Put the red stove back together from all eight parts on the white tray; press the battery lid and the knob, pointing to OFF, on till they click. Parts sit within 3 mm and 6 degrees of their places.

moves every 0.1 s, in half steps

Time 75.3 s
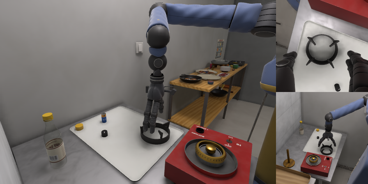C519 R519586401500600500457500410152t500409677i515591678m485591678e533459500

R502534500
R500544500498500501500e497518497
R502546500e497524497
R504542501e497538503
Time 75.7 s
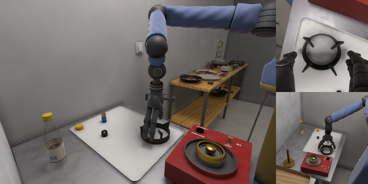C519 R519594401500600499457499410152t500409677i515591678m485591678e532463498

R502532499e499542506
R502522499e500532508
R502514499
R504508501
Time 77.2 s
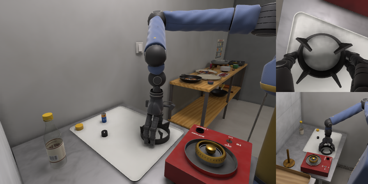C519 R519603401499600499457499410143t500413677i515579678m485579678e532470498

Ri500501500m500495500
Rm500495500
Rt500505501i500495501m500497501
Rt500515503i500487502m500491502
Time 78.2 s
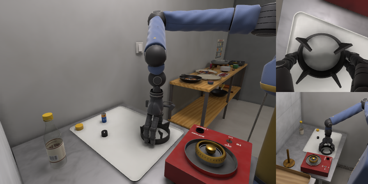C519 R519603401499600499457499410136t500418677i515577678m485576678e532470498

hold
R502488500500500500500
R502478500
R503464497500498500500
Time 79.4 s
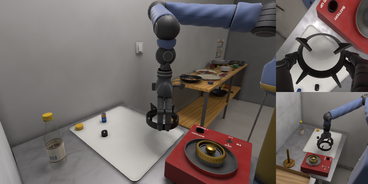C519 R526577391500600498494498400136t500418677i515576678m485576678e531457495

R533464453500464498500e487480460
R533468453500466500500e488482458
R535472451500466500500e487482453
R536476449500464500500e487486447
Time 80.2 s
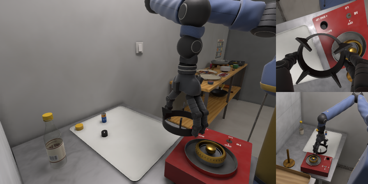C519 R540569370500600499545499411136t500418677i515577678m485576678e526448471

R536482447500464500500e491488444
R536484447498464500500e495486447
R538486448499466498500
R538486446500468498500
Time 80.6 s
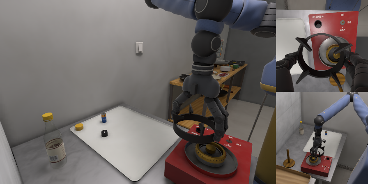C519 R548567358501600499568498427136t500418677i515577678m485576678e524445457

R539490444500470500500
R536496447498478500500
R532500456498488500500e500498452
R522504470500494500500e499502465
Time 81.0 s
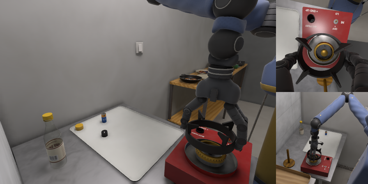C519 R556567346501600499580498440136t500418677i515577678m485576678e523444443

R515506483e497510479
R508506492e498510491
R505504497
hold
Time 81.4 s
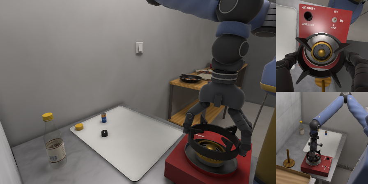C519 R557570344502600499580498440136t500418677i515577678m485576678e523445439

hold
hold
R502502499
R502514499
R504524499
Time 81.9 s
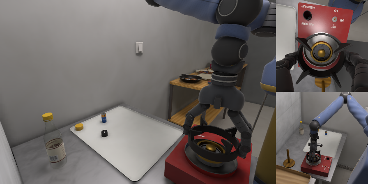C519 R557572344502600499580498440136t500418677i515577678m485576678e523447439

R504528499
R502526500
R502520500
R502514500
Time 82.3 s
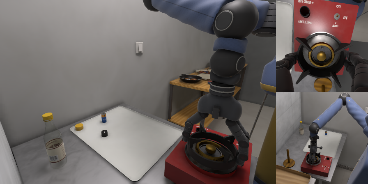C519 R557579344502600499580498440136t500418677i515577678m485576678e522452438

R502510500500498502500
R502506499
R502502499e500502498
R502498500e499502504
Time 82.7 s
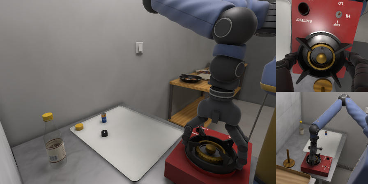C519 R557581344501600499581499441136t500418677i515577678m485576678e521453437

Re499504506
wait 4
Rt500526504i500478502m500480502
Rt500520503i500483502m500485502
Rt500516503i500486502m500488502
Rt500513503i500488502m500490502
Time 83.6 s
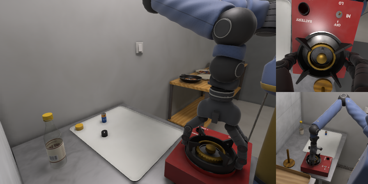C519 R557582344501600499581499441137t500417677i515577678m485577678e521453437

Rt500511503i500489502m500492502
Rt500510503i500490502m500493501
Rt500508502i500492502m500495501
R502496499t500506501i500494501m500496500
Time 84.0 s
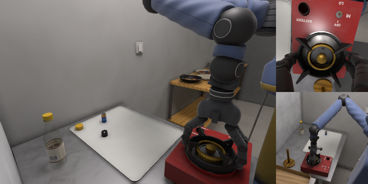C519 R557582344501600499581499441138t500417677i515577678m485577678e521453437

R502496499501500502500t500505501m500497500
Rt500501500i500498500m500499500
hold
hold
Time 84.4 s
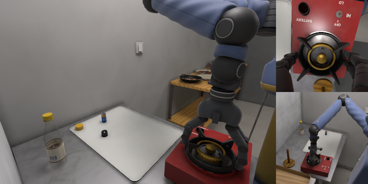C519 R557582344500600500581500441139t500416676i515578678m485578678e521453436

R504502501i500499500m500499500
R502502500499500498500t500501500i500500501m500499500
Rt500499500i500501500m500502500
R502498500t500497500i500503500m500503500
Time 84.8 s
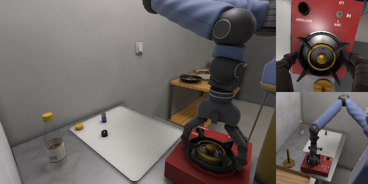C519 R557582344501600499581498441142t500415676i515579678m485579678e521454437

R504494499t500496500i500504500m500504500
R504490499t500495500i500507500m500507500
R502482499t500499500
R502470500t500501501e504480507
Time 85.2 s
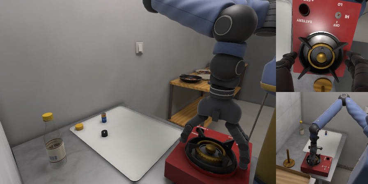C519 R557580344501600499581498441152t500411676i515586678m485586677e521453438

R502452500e508466510
R500438500t500508501i500495501m500494501
R492436506t500514500i500487500m500486500
R481442518502502500500m500487500
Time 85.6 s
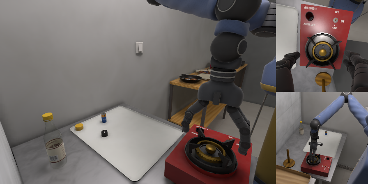C519 R555567345501600499581498441133t500422677i515578678m485577678e523445441

R455464538t500508500i500489500m500488500
R434488558500504500500t500505500i500488500m500488500e505500580
R424502565500506500500t500504500i500488500m500487500e505508586
R422506565500508500500t500505500i500488500m500488500e507516580
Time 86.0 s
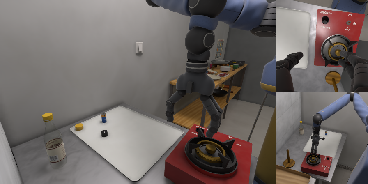C519 R542565356501600499579498439114t500428677i515566678m485565678e524443457

R424512563502510500500t500507500i500488500m500488500e508516576
R424512563501510502500t500508500i500488500m500487500
R426512566501510502500t500509500i500488500m500488500
R424514565501512502500t500509500i500488500m500488500
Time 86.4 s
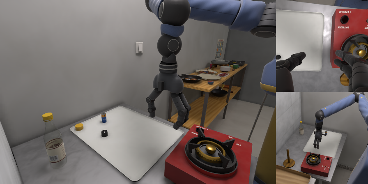C519 R523568373501600499573499432089t500438677i515550678m485549678e526447474

R424514563501512502500t500510500i500488500m500488500e511518556
R424514565500510502500t500510500i500488500m500488500e513512553
R424514563500510502500t500509500i500488500m500488500
R424514565501512502500t500511500i500489500m500495500
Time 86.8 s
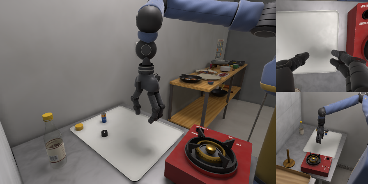C519 R505572387501600499567498426064t500449677i515537678m485535678e529450486

R424514565501512502500t500512500i500495500m500495500
R424514563501510502500t500512500i500496500m500496500e510514533
R424512565501510502500t500512500i500498500e509512529
R424510563501512502500t500503499i500496499e507514522
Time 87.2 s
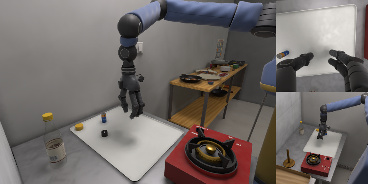C519 R489576400501600499562499421047t500462677i515532678m485531678e532454494

R424514563501512502500t500510497i500490498m500491498e504518517
R422514565500510502500t500502499i500499500m500499500e503516513
R424512563500510502500t500510498i500495499m500495499e502512509
R426512564501510502500t500500501i500505501m500504501e499516504
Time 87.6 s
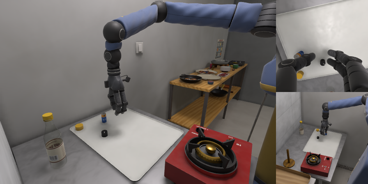C519 R469580417501600499554499416034t500470675i515526677m485527677e533456497

R424514563501510502500e497514497
R426516564501508502500
R434514556501504502500t500499501
R447512544501502502500
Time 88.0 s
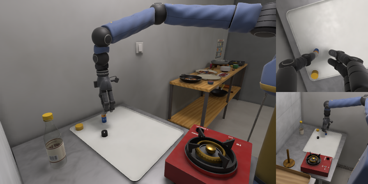C519 R453584430501600499550499413039t500468676i515530678m485530678e532459497

R466510529
R481508518
R492504508
R497502503
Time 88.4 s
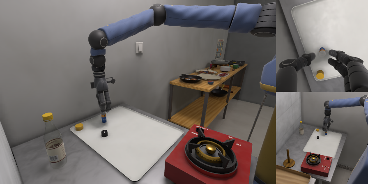C519 R449586434500600500549500413039t500468677i515530678m485530678e531461495

R500500500
hold
hold
R502508499
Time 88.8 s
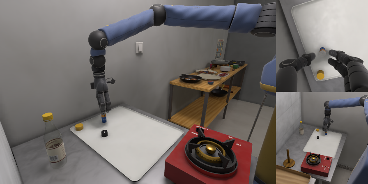C519 R448587434500600500549500413039t500468677i515530678m485530678e531461495

R502520499
R502524499
R502520499t500504500i500496500m500496500
R502514500t500505500
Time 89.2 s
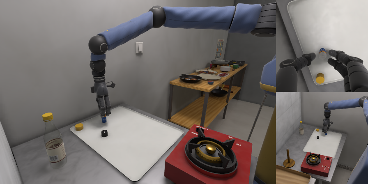C519 R448593434500600500549500413036t500470677i515529678m485529678e530464494

R504508501t500505500i500496500m500495500
R504504501t500504500i500496500m500496500
R502500499i500499500m500499500
R502498499t500506498i500496499m500496499
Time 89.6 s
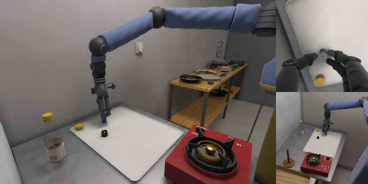C519 R448594434500600500549500413028t500475676i515525678m485525678e530465494

Rt500501500i500499500m500499500
Rt500504499i500497499m500496499
Rt500503501i500497501m500496501
hold
Rt500503501i500497501m500497501
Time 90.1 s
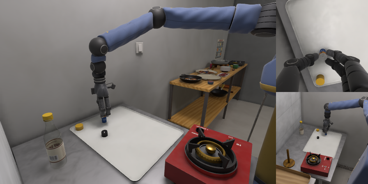C519 R448594434500600500549500413020t500479676i515522678m485521678e530465494

Rt500499500i500495500m500495500
Ri500495500m500499500
Rt500501499i500499499m500498499
Rt500508498i500498499m500497499
